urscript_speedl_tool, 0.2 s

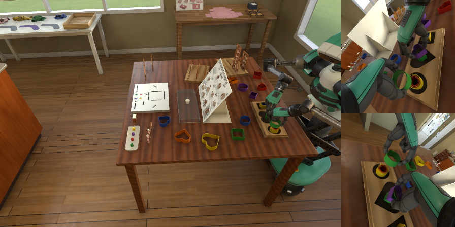R 647 950 1036, 1 100 -1, -71 0 -70, 43, tips 15 18 124, 24 76 126, 6 77 126, -10 43 56, -22 41 51. L 623 925 909, 0 100 1, 70 1 -71, 55, tips 16 -11 124, 24 -81 125, 6 -81 125, -10 -42 56, -22 -41 51. Base. Camera 1033, -2 68 73, 100 3 0

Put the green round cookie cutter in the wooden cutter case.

speedl(in_tool([0.000, 0.004, 0.013, 0.00, 0.00, 0.00]), a=5) # right
rq_move(179) # right
set_thumb([0.000, 0.000, 0.000]) # right
set_index([0.000, 0.000, 0.000]) # right
set_middle([0.000, 0.000, 0.000]) # right
set_ring([0.000, 0.000, 0.000]) # right
set_little([0.000, 0.000, 0.000]) # right
speedl(in_tool([0.000, 0.000, 0.000, 0.00, 0.00, 0.00]), a=5) # left
rq_move(148) # left
set_thumb([0.000, 0.000, 0.000]) # left
set_index([0.000, 0.000, 0.000]) # left
set_middle([0.000, 0.000, 0.000]) # left
set_ring([0.000, 0.000, 0.000]) # left
set_little([0.000, 0.000, 0.000]) # left
set_base([0.000, 0.000, 0.00])
